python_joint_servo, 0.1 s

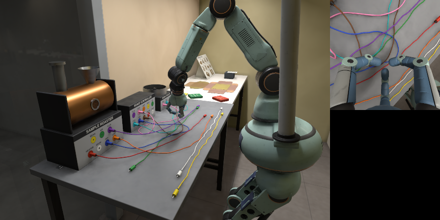R joints -11 25 123 132 -32 40, 415 -12 105, 12 -35 -93, -97 -24 -4, 20, tips 0 -18 133, 15 9 133, -16 9 132. Torso joints 287. Base. Camera 4 1033 534, 40 -85 -34, -91 -42 -1
arm.servo_j([-0.187, 0.429, 2.140, 2.301, -0.550, 0.701])
arm.gripper.move(0.020)
arm.move_thumb(0.000, -0.018, 0.133)
arm.move_index(0.015, 0.009, 0.133)
arm.move_middle(-0.016, 0.009, 0.132)
torso.move(0.287)
base.move(0.000, 0.000, 0.000)

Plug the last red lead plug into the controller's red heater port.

arm.servo_j([-0.090, 0.441, 2.162, 2.263, -0.569, 0.637])
arm.move_thumb(0.000, -0.018, 0.132)
arm.move_index(0.016, 0.009, 0.132)
arm.move_middle(-0.015, 0.009, 0.133)
